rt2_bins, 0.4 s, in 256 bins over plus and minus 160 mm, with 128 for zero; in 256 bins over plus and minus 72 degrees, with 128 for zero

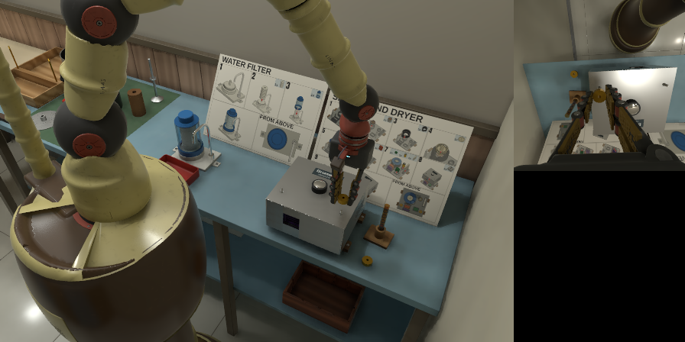R 471 -311 195, 0 0 -100, -20 98 0, 26. Base. Camera -236 -666 969, 55 50 -67, 66 -75 -2

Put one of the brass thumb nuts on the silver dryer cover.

0 128 128 112 128 128 128 223 128 128 128
